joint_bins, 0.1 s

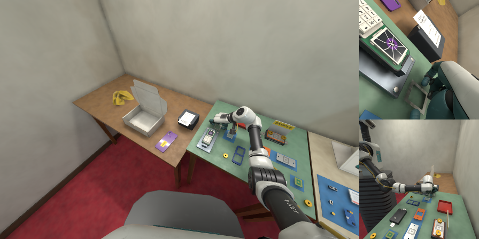R joints 35 16 57 -133 72 99, 596 -197 -1, 19 -9 -98, 44 90 0, 29, tips 16 17 107, 16 77 108, 6 44 68, -10 42 60, -22 40 54. Torso joints 379. Base. Camera 81 4 629, 66 7 -75, 10 -100 0

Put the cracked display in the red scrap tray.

128 129 135 128 134 133 76 128 128 128 128 128 128 128 127 129 128 128 130 128 128 131 128 128 128 128
